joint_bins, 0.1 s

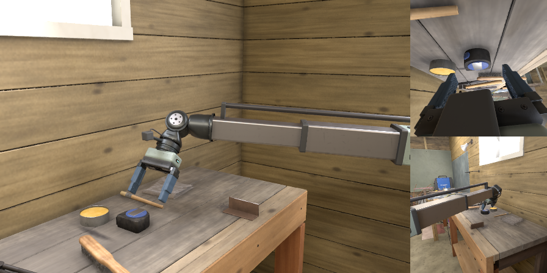R joints -52 93 225 229 36 -77 107, 569 876 79, -30 56 -77, -85 -52 -5, 94. Camera -358 1196 450, 86 -46 -22, -47 -88 0

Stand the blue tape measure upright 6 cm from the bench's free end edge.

128 128 128 128 130 129 130 255
